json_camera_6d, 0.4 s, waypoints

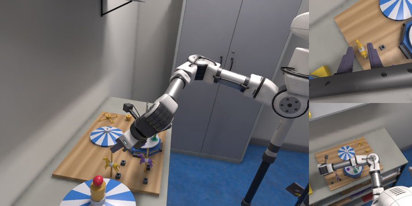R -130 152 686, -65 51 57, 46 -34 82, 30. Base. Camera 611, 12 -90 -42
{"arm": {"position": [-0.130, 0.152, 0.686], "rotation": [-0.611, -0.792, 0.014, 0.459, -0.340, 0.821], "gripper": 0.030}, "base": [0.000, 0.000, 0.000]}

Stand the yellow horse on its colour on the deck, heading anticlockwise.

{"arm": {"position": [-0.158, 0.183, 0.708], "rotation": [-0.613, -0.790, 0.006, 0.451, -0.343, 0.824], "gripper": 0.030}, "base": [0.000, 0.000, 0.000]}
